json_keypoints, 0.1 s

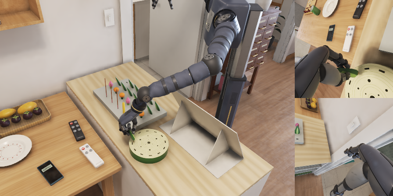R 402 -181 455, 0 0 -100, 100 0 0, 96, tips 15 -12 123, 21 106 124, 4 106 125, -13 107 122, -28 104 102. L 531 635 111, -18 16 -97, -98 -6 18, 6, tips 15 -36 125, 24 -57 126, 6 -58 126, -10 -41 61, -21 -40 56. Base. Camera 412 1485 959, 4 -80 -60, -100 -6 2
{"right": {"points": [402.3, -180.6, 575.2, 344.2, -180.6, 455.2, 460.2, -180.6, 455.2], "thumb": [14.9, -12.0, 123.1], "index": [21.1, 105.7, 124.2], "middle": [4.0, 106.2, 125.3], "ring": [-12.5, 106.7, 121.6], "little": [-28.2, 104.4, 102.2]}, "left": {"points": [552.9, 616.3, 227.0, 518.0, 634.3, 112.9, 543.9, 635.8, 108.2], "thumb": [15.2, -35.7, 124.5], "index": [24.3, -56.5, 125.7], "middle": [6.5, -57.6, 125.6], "ring": [-9.7, -40.8, 61.5], "little": [-21.3, -40.3, 55.8]}, "base": [0.0, 0.0, 0.000]}

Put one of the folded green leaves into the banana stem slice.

{"right": {"points": [402.1, -180.6, 575.3, 344.1, -180.6, 455.3, 460.1, -180.6, 455.3]}, "left": {"points": [553.0, 618.4, 228.0, 523.3, 637.9, 112.9, 543.0, 638.9, 109.7], "thumb": [15.0, -40.3, 123.2], "index": [23.7, -54.0, 124.9], "middle": [6.5, -54.6, 124.6], "ring": [-9.7, -40.9, 61.2], "little": [-20.6, -40.0, 56.6]}}
